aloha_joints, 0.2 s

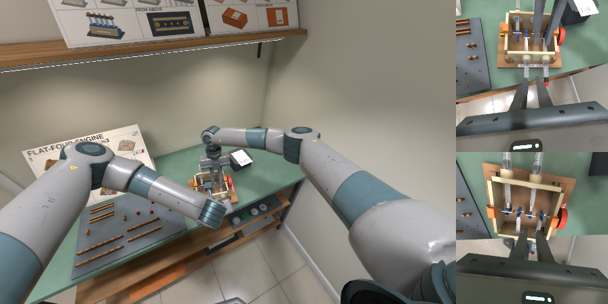R joints 72 16 -93 68 -91 86 52, 625 -83 105, -26 1 -97, 0 -100 -1, 21. L joints 79 5 -122 115 36 -77 -45, 504 -53 98, 48 -9 -87, 10 -98 15, 21. Torso joints 857. Base. Head -13 43. Camera 138 -22 787, 71 -17 -69, -23 -97 0
[1.384, 0.096, -2.122, 1.998, 0.631, -1.348, -0.788, 0.16, 1.259, 0.283, -1.615, 1.193, -1.593, 1.494, 0.912, 0.17, 0.857, 0.000, 0.000, 0.000, -0.230, 0.751]

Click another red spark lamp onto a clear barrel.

[1.415, 0.373, -2.077, 2.004, 0.770, -1.014, -0.852, 0.16, 1.258, 0.224, -1.614, 1.160, -1.593, 1.495, 0.937, 0.17, 0.857, 0.000, 0.000, 0.000, -0.230, 0.751]
